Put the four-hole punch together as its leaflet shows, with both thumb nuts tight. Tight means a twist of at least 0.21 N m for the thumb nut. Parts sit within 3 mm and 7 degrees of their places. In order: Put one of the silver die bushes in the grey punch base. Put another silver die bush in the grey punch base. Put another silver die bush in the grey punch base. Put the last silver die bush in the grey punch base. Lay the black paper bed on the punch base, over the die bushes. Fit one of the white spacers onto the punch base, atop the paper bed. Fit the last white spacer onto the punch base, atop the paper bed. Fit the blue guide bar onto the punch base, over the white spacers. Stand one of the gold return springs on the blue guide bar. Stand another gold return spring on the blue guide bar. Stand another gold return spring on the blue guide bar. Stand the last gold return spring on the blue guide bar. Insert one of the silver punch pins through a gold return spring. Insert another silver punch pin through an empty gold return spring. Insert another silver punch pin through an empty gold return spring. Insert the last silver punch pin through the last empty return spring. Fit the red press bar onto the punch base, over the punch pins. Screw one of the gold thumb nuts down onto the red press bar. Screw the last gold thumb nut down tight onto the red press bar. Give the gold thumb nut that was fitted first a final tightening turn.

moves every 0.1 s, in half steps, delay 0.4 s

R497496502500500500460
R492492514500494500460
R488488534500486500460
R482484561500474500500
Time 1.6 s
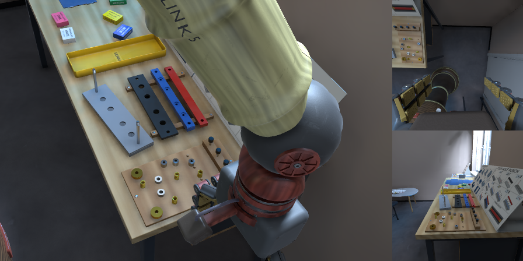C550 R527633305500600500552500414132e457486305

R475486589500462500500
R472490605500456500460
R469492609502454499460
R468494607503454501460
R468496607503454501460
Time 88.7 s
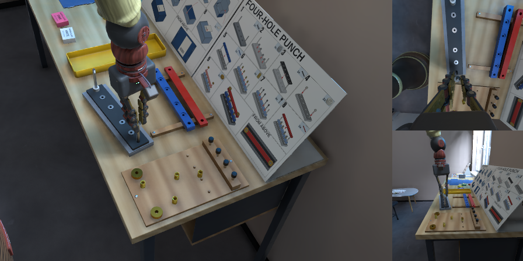C550 R483694418503600503580496560015e453531378

R498528497
hold
R500502496
hold
hold
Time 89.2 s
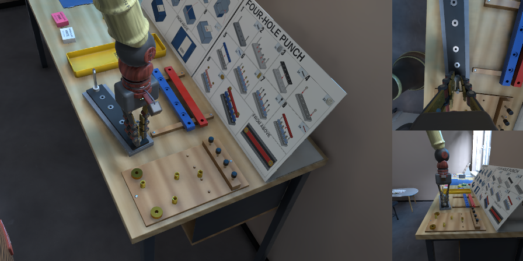C550 R483707418500600500580500560015e456542382

R498496497498500501514
R498496497498500501512
hold
hold
hold
hold
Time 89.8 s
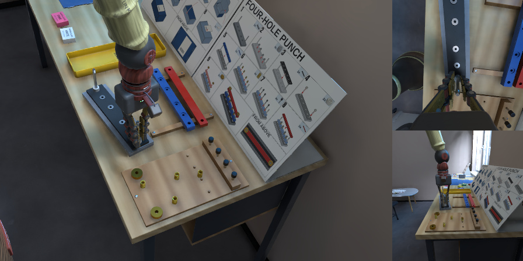C550 R483708418500600500580500560015e457543382

R502496499
hold
R502494499
R499476498
R499454498
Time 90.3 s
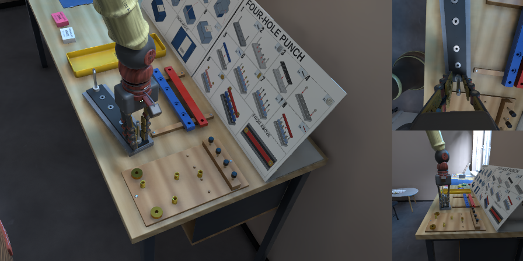C550 R483708418500600499580501560027e457543382

R499428498
R499414498
R501418502
R505436508501502502504
R517462534501504502500
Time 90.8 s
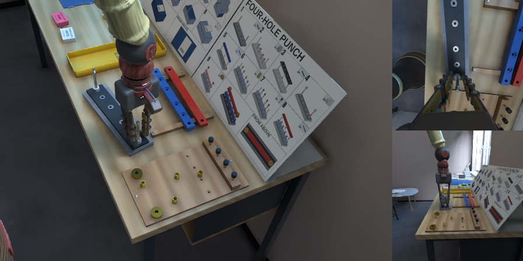C550 R483702418500600499580500560027e455536380

R528482560498506501500
R537494578498508501500
R541496588500508500500
R542498589502508499500
R541500588502510499500
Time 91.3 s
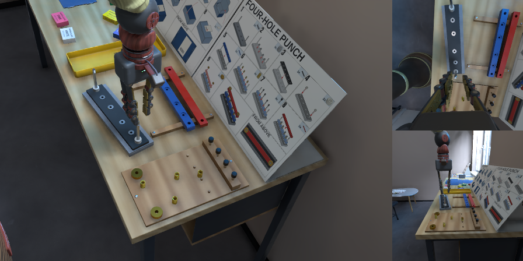C550 R485686423500600500581500558027e453528379

R539510584502510499500
R537524581502508499500
R529548565502508499500
R522562546502508499500
R511558521
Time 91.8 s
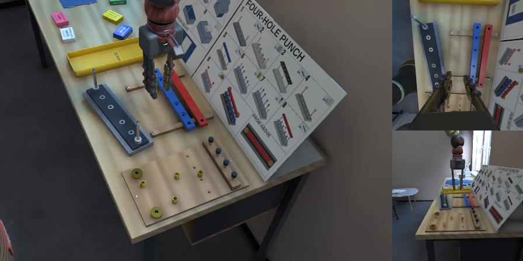C550 R497687448499600499586501551031e456543388

R503542505503502498500
R501520497
hold
hold
R498496497
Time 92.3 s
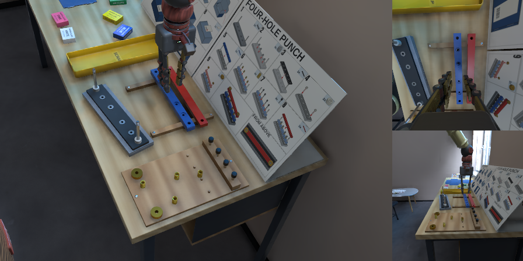C550 R503701461499600498589502546031e459563394

hold
hold
hold
hold
hold
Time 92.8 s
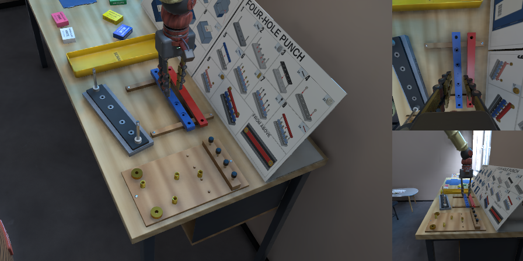C550 R503703461500600500589500546031e459563394

R498516497
R496536498500502500500
R495542496
R499530498
R500514496
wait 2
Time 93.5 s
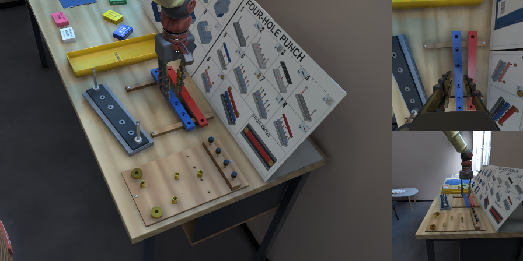C550 R502708461500600499589501545031e459569395

R498496497502500499482
hold
R499496498
hold
hold
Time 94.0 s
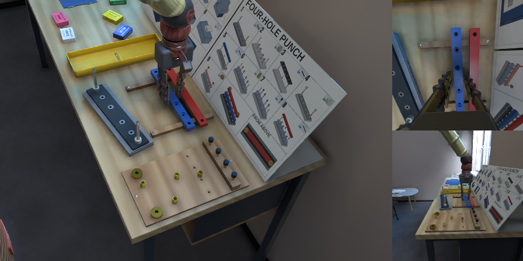C550 R502711461500600500589500545031e459571395

hold
hold
hold
hold
hold
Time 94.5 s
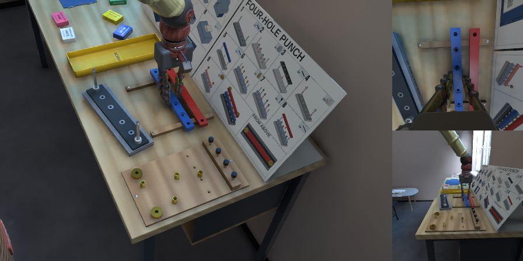C550 R502711461500600500589500545024e459571395

R498474497
R498450497500498500500
R495418496500494500500
R485400488498492501500
R469394481500492500500
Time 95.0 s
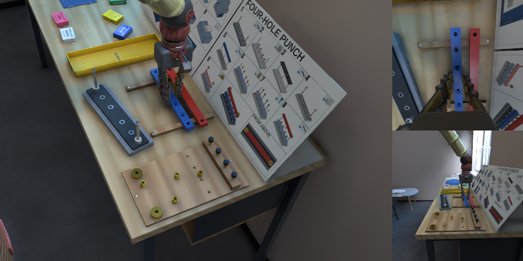C550 R502711461500600500589500545024e459570395

R452404473498492501500
R433428462498490501500
R419452454499490503500
R408476447499492503500
R408490447498492501500
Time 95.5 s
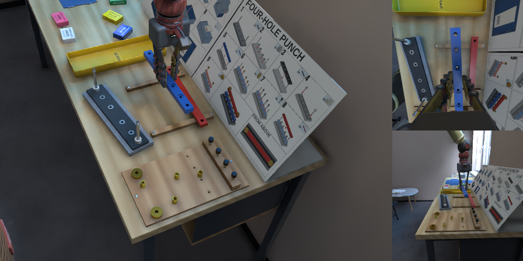C550 R496688458501600500586499551024e454546391

R411500449498492501500
R422506455498492501500
R448514469498494501500
R472518482
R490512492
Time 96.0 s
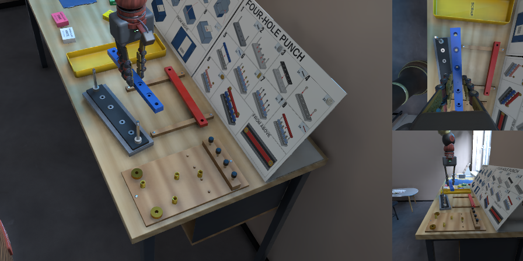C550 R473682445500600501582499558024e443529387

hold
hold
hold
hold
hold
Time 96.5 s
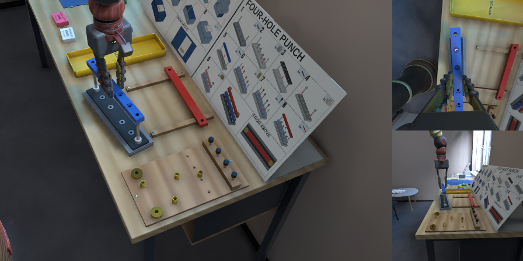C550 R466686441500600500580500560024e440529387

hold
hold
hold
R500496496
R500500496
R501504497
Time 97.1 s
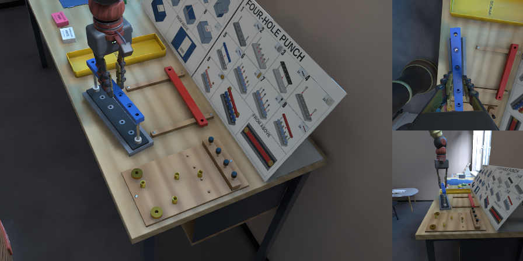C550 R466686441500600500580500560024e440529387

R499504498
R499502498
R499502498
R500502496502498499500
R498502497505498497500
R497500495506500494500
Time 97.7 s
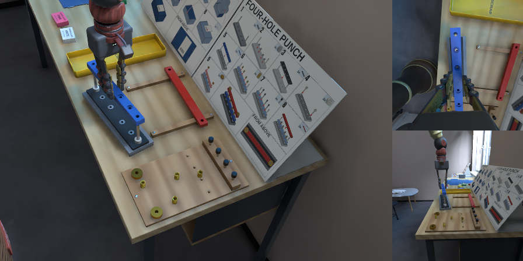C550 R466688441500600500580500560024e440531388

R497500495505500492500
R497500495
R498502497
R498504497
R498506497500500500500
